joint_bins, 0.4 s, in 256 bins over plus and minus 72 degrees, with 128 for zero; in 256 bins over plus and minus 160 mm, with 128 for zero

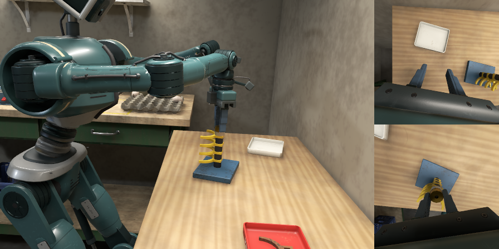R joints 94 -2 -86 69 -88 95 44, 476 78 157, 0 0 -100, 45 -89 0, 30. L joints 74 71 -59 112 -102 85 31, 487 340 194, 43 -6 -90, -12 -99 0, 48. Torso joints 390. Base. Camera 539 -948 441, -16 95 -27, 98 17 4

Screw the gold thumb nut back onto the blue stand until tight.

129 128 127 128 129 127 210 0 128 128 128 128 128 128 128 111 128 128 128 128
